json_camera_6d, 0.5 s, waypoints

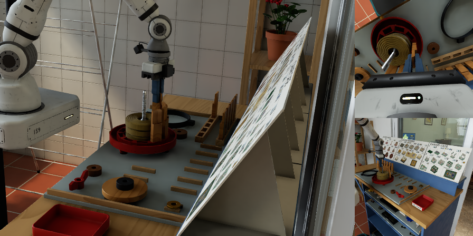R -63 -63 1510, -5 94 33, 57 -24 79, 7. Base. Camera 604, 6 -94 -33
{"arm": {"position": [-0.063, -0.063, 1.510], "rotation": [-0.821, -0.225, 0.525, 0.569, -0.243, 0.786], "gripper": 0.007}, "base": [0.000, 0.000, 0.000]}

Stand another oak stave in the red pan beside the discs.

{"arm": {"position": [-0.063, -0.053, 1.512], "rotation": [-0.821, -0.225, 0.525, 0.569, -0.243, 0.786], "gripper": 0.000}, "base": [0.000, 0.000, 0.000]}
